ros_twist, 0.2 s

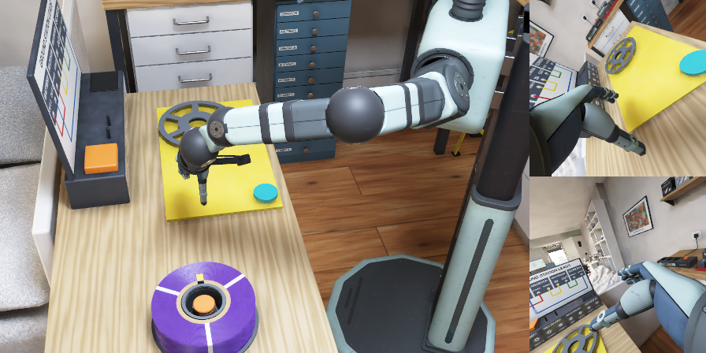R 492 -183 289, 52 81 -28, 86 -47 21, 81, tips 13 -10 103, 18 89 104, 3 90 105, -11 90 102. L 502 395 114, 1 0 -100, -62 79 -1, 81, tips 12 11 103, 20 -89 104, 6 -89 105, -8 -34 55. Base. Camera 75 1264 974, 23 -72 -66, -95 -32 1

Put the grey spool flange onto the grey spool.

right_twist: {linear: {x: 0.000, y: -0.002, z: 0.000}, angular: {x: 0.00, y: 0.00, z: 0.00}}
right_gripper: {position: 0.081}
right_thumb: {thumb_x: 0.000, thumb_y: 0.000, thumb_z: 0.000}
right_index: {index_x: 0.000, index_y: 0.000, index_z: 0.000}
right_middle: {middle_x: 0.000, middle_y: 0.000, middle_z: 0.000}
right_ring: {ring_x: 0.000, ring_y: 0.000, ring_z: 0.000}
left_twist: {linear: {x: 0.098, y: -0.207, z: -0.004}, angular: {x: -0.01, y: -0.02, z: -0.07}}
left_gripper: {position: 0.081}
left_thumb: {thumb_x: 0.000, thumb_y: 0.000, thumb_z: 0.000}
left_index: {index_x: 0.000, index_y: 0.000, index_z: 0.000}
left_middle: {middle_x: 0.000, middle_y: 0.000, middle_z: 0.000}
left_ring: {ring_x: 0.000, ring_y: 0.000, ring_z: 0.000}
cmd_vel: {linear: {x: 0.000, y: 0.000}, angular: {z: 0.00}}
